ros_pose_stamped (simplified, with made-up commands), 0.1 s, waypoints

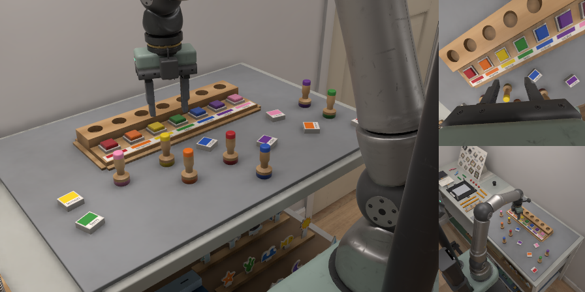R 488 102 961, 0 1 -100, -40 -92 -1, 54. Camera -229 556 1371, 67 -54 -51, -64 -77 -1
pose: {position: {x: 0.4876, y: 0.1020, z: 0.9609}, orientation: {x: -0.979, y: 0.202, z: -0.002, w: 0.003}}
gripper: {position: 0.0539}

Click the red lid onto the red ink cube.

pose: {position: {x: 0.4506, y: 0.0318, z: 0.9612}, orientation: {x: -0.953, y: 0.304, z: 0.000, w: 0.000}}
